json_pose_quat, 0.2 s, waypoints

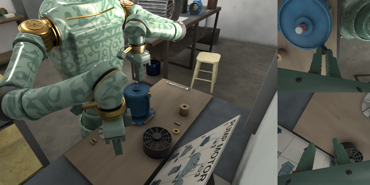R 538 -302 153, -1 0 -100, -76 65 1, 39. L 372 -7 169, 0 0 -100, -96 30 0, 10. Base. Camera 802 -494 553, -54 60 -58, 77 64 -5
{"right": {"position": [0.538, -0.302, 0.153], "rotation": [0.004, 0.418, -0.909, -0.004], "gripper": 0.039}, "left": {"position": [0.372, -0.007, 0.169], "rotation": [0.001, -0.594, 0.805, 0.002], "gripper": 0.010}, "base": [0.000, 0.000, 0.000]}

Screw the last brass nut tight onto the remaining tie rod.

{"right": {"position": [0.539, -0.302, 0.153]}, "left": {"position": [0.373, -0.008, 0.168], "rotation": [0.002, -0.596, 0.803, 0.002], "gripper": 0.025}}
